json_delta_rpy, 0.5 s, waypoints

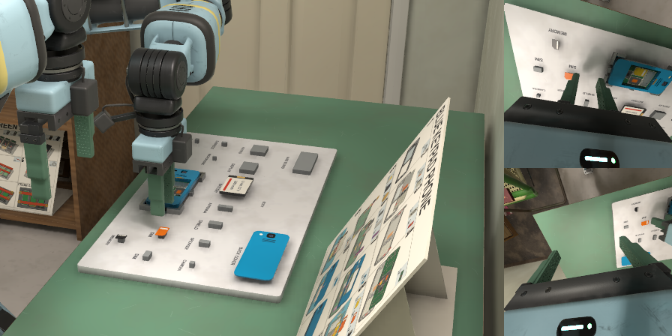R 388 -192 1018, 0 0 -100, 0 100 0, 110. L 422 46 853, -1 0 -100, 0 100 0, 32. Base. Camera 832 -1027 1468, -22 87 -44, 97 25 1

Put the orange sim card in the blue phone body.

{"right": {"position": {"x": -0.1, "y": 0.3, "z": 0.3}}, "left": {"position": {"x": 10.3, "y": -33.0, "z": -11.7}, "rotation": {"roll": -0.2, "pitch": -0.3, "yaw": 0.0}}}
